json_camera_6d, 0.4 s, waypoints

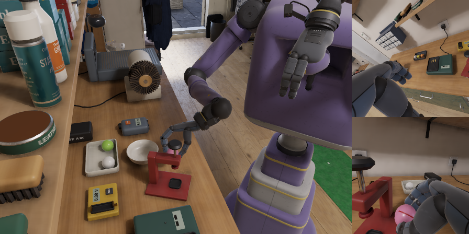R -8 106 852, -32 95 2, -93 -32 17, 34, tips 17 14 106, 26 63 107, 7 63 107. L 263 -80 596, 1 81 58, 52 -50 69, 83, tips 17 11 104, 26 -92 107, 7 -92 107. Camera 669, 0 -81 -58
{"right": {"position": [-0.008, 0.106, 0.852], "rotation": [-0.171, -0.039, -0.984, -0.931, -0.322, 0.174], "gripper": 0.034, "thumb": [0.017, 0.014, 0.106], "index": [0.026, 0.063, 0.107], "middle": [0.007, 0.063, 0.107]}, "left": {"position": [0.263, -0.080, 0.596], "rotation": [-0.853, -0.300, 0.427, 0.522, -0.498, 0.693], "gripper": 0.083, "thumb": [0.017, 0.011, 0.104], "index": [0.026, -0.092, 0.107], "middle": [0.007, -0.092, 0.107]}}

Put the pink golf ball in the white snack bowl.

{"right": {"position": [-0.083, 0.071, 0.874], "rotation": [0.022, 0.350, -0.937, -0.995, -0.081, -0.053], "gripper": 0.019, "thumb": [0.017, 0.029, 0.103], "index": [0.026, 0.052, 0.103], "middle": [0.007, 0.057, 0.105]}, "left": {"position": [0.263, -0.080, 0.596], "rotation": [-0.853, -0.301, 0.427, 0.522, -0.498, 0.693], "gripper": 0.083, "thumb": [0.017, 0.011, 0.104], "index": [0.026, -0.092, 0.107], "middle": [0.007, -0.092, 0.107]}}
